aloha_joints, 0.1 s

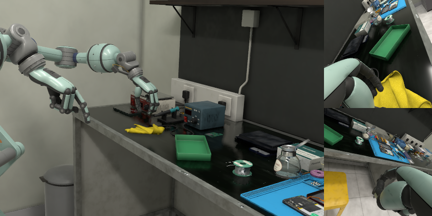R joints 92 57 -80 130 -117 84 -112, 488 -187 192, 1 0 -100, 100 9 1, 0, tips 33 78 94, 29 109 121, 5 40 64, -10 38 59. L joints 48 72 -45 100 75 -59 7, 558 410 83, -1 0 -100, -96 29 1, 30, tips 15 -24 124, 23 -69 126, 6 -69 125, -10 -40 66. Torso joints 318. Camera 911 -1066 460, -18 95 -23, 98 20 4
[0.833, 1.252, -0.786, 1.749, 1.301, -1.034, 0.118, 0.31, 0.015, -0.024, 0.124, 0.023, -0.069, 0.126, 0.006, -0.069, 0.125, -0.010, -0.040, 0.066, 1.608, 0.998, -1.395, 2.271, -2.041, 1.458, -1.962, 0.00, 0.033, 0.078, 0.094, 0.029, 0.109, 0.121, 0.005, 0.040, 0.064, -0.010, 0.038, 0.059, 0.318]

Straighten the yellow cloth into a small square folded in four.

[0.822, 1.244, -0.775, 1.685, 1.445, -1.023, -0.145, 0.32, 0.015, -0.024, 0.125, 0.024, -0.069, 0.126, 0.006, -0.069, 0.125, -0.010, -0.040, 0.066, 1.608, 0.998, -1.395, 2.271, -2.041, 1.458, -1.962, 0.00, 0.033, 0.078, 0.094, 0.029, 0.109, 0.122, 0.005, 0.040, 0.064, -0.010, 0.038, 0.059, 0.318]
